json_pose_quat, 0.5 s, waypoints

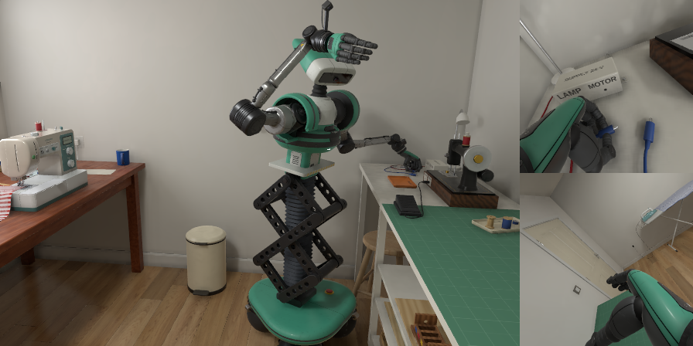R 425 -420 621, 94 27 -20, 26 -96 -9, 96, tips 15 -12 123, 21 106 124, 4 106 125, -13 107 122, -28 104 102. L 273 729 -1, 20 -22 -95, -76 -64 -1, 1, tips 17 -35 106, 19 -56 107, 7 -44 68, -9 -40 60, -21 -40 54. Base. Camera 885 -1579 555, -57 78 -25, 81 59 1
{"right": {"position": [0.425, -0.420, 0.621], "rotation": [0.117, -0.770, -0.071, -0.623], "gripper": 0.096, "thumb": [0.015, -0.012, 0.123], "index": [0.021, 0.106, 0.124], "middle": [0.004, 0.106, 0.125], "ring": [-0.013, 0.107, 0.122], "little": [-0.028, 0.104, 0.102]}, "left": {"position": [0.273, 0.729, -0.001], "rotation": [0.060, 0.896, -0.417, 0.138], "gripper": 0.001, "thumb": [0.017, -0.035, 0.106], "index": [0.019, -0.056, 0.107], "middle": [0.007, -0.044, 0.068], "ring": [-0.009, -0.040, 0.060], "little": [-0.021, -0.040, 0.054]}, "base": [0.000, 0.000, 0.000]}

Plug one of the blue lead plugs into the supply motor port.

{"left": {"position": [0.278, 0.726, 0.019], "rotation": [0.033, 0.963, -0.224, 0.146], "gripper": 0.000, "thumb": [0.020, -0.054, 0.094], "index": [0.023, -0.038, 0.095], "middle": [0.007, -0.044, 0.063], "ring": [-0.010, -0.041, 0.057], "little": [-0.021, -0.040, 0.052]}}
